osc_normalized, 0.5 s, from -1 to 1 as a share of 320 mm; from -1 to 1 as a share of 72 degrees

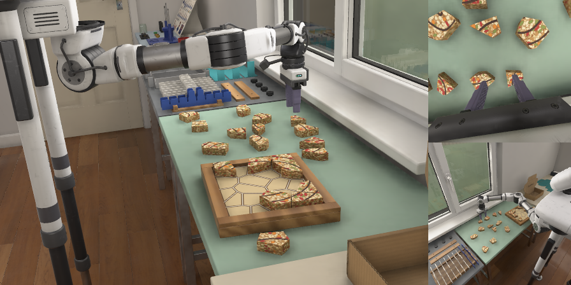R 830 117 75, 0 -1 -100, 3 100 -1, 53. Base. Camera 320 -1262 542, 17 92 -37, 98 -21 -7

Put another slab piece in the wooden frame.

[0.043, 0.100, -0.056, 0.003, 0.001, 0.032, 0.03, 0.000, 0.000, 0.000]
